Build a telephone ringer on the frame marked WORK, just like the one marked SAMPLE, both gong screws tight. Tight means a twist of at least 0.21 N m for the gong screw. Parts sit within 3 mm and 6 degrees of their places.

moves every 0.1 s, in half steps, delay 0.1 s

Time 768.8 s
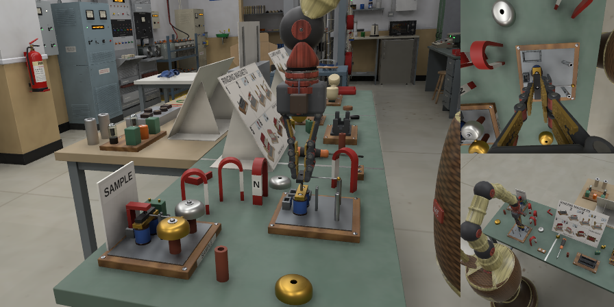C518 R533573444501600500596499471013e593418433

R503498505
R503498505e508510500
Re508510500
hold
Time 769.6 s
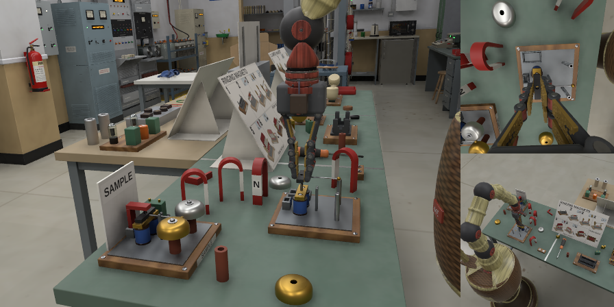C518 R533573444501600500596499471013e594419433

R504510501502500502500
R502508502
R502508502
R502508502
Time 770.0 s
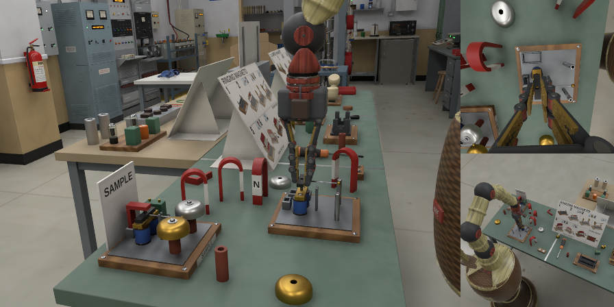C518 R533575444500600501596500471013e593420433

R502510502
R502514502
R504514501
R504510501
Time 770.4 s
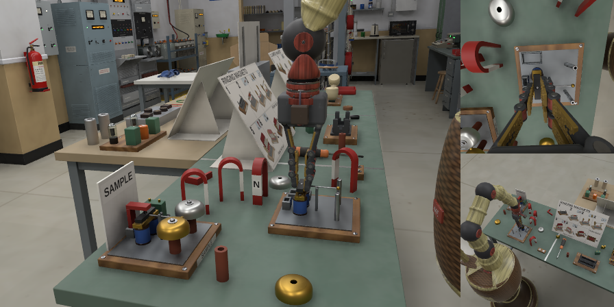C518 R533578444500600501596500471013e592422433

hold
R502498502
hold
hold
R500498502500500500510
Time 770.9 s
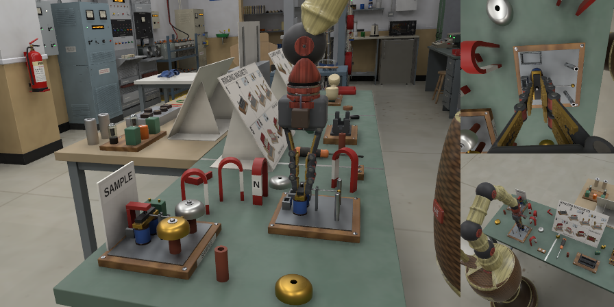C518 R533580444500600501596501471013e591423434

R500498502500500500508
hold
hold
hold
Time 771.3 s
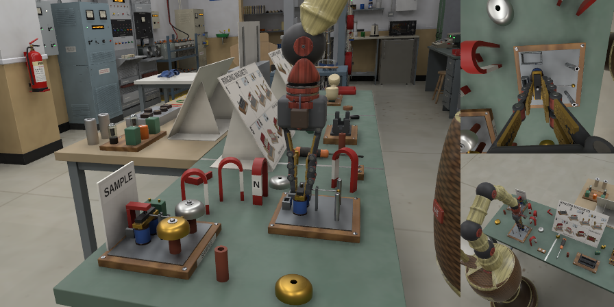C518 R533580444500600501596500471021e590423434

hold
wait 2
R502482502498500500540
R502464502500500500540
R501436504505502497540
